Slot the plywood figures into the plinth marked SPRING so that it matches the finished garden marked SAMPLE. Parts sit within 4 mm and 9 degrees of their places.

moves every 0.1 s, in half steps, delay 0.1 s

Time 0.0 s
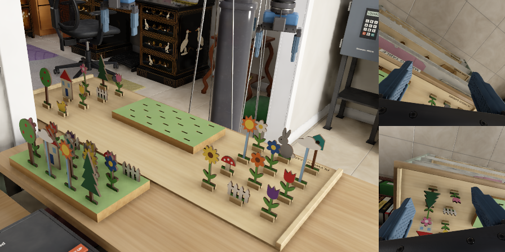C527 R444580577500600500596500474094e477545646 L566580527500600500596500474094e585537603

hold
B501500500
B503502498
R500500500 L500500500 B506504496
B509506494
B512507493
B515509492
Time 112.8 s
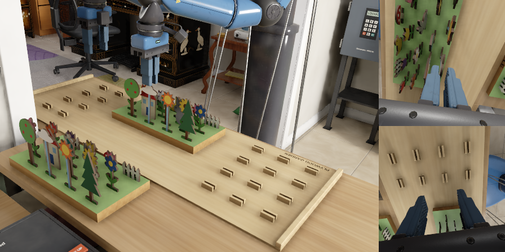C527 R431586541498600499558502581050e493552587 L478591493500600500442500419019e553543519

L548476472
L560484466
L568490462
L576494455
L584498451
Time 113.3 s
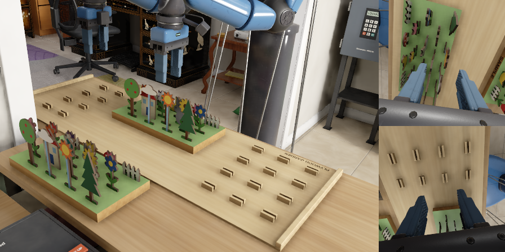C527 R431586541498600499558502581050e493552587 L492585485500600500442500419051e562547518

L588500449498500500500
L590502447496500502500
L594504447
L596506445
L594506445
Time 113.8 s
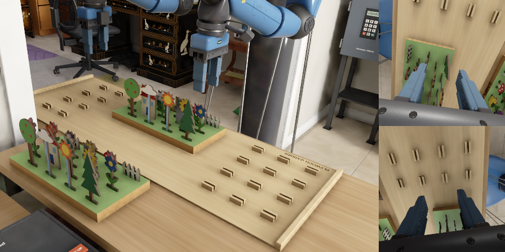C527 R431586541499600499558502581050e493552587 L516585471498600499442498419051e576551519

L586506449
L554504468
hold
hold
hold
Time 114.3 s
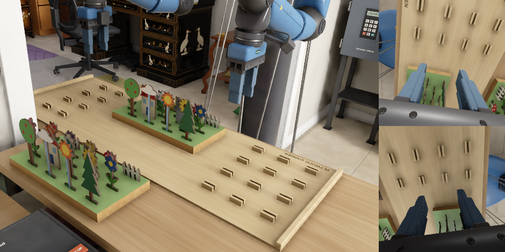C527 R431586541498600499558502581050e493552587 L534586461498600499442498419051e583552521

hold
hold
hold
hold
hold
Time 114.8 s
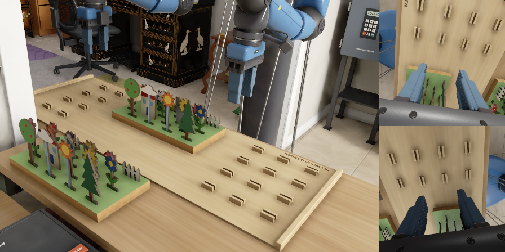C527 R431586541498600499558502581050e493552587 L534586461499600499442498419051e582552520

hold
hold
hold
hold
hold
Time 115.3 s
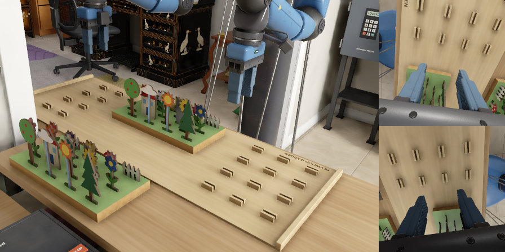C527 R431586541498600499558502581050e493552587 L533586461499600499442498419051e582552520

hold
hold
hold
hold
hold
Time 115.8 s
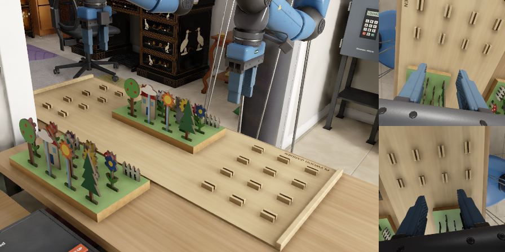C527 R431586541498600499558502581050e493552587 L534586461499600499442498419051e582552520

done
